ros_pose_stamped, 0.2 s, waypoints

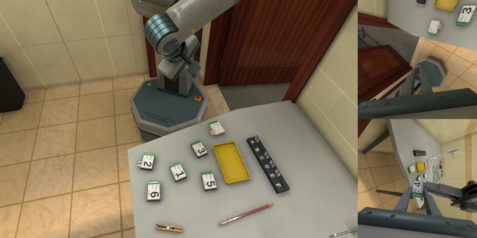R 443 282 151, 72 44 -54, 59 1 80, 39. L 484 308 167, -55 12 -83, 77 -33 -55, 16. Camera 1046 474 654, -58 -22 -78, -36 93 1
right_pose: {position: {x: 0.4434, y: 0.2824, z: 0.1507}, orientation: {x: 0.540, y: 0.690, z: 0.451, w: 0.168}}
right_gripper: {position: 0.0391}
left_pose: {position: {x: 0.4836, y: 0.3076, z: 0.1673}, orientation: {x: -0.789, y: -0.539, z: 0.201, w: 0.214}}
left_gripper: {position: 0.0161}

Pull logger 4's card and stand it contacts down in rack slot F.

right_pose: {position: {x: 0.4435, y: 0.2823, z: 0.1508}, orientation: {x: 0.540, y: 0.690, z: 0.451, w: 0.168}}
right_gripper: {position: 0.0256}
left_pose: {position: {x: 0.4820, y: 0.3074, z: 0.1646}, orientation: {x: -0.789, y: -0.540, z: 0.201, w: 0.214}}
